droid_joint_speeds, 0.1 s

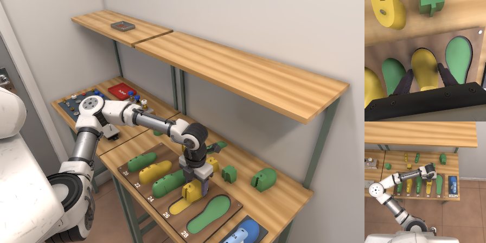R joints -54 105 84 123 -106 -87 -74, 629 -67 44, 0 0 -100, 7 -100 0, 62. Torso joints 520. Base. Camera 228 -512 765, 51 63 -59, 75 -66 -6

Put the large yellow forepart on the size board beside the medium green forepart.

[0.00, -0.03, 0.05, 0.03, 0.06, 0.03, -0.02, 0.49, 0.000, 0.000, 0.000, 0.00]
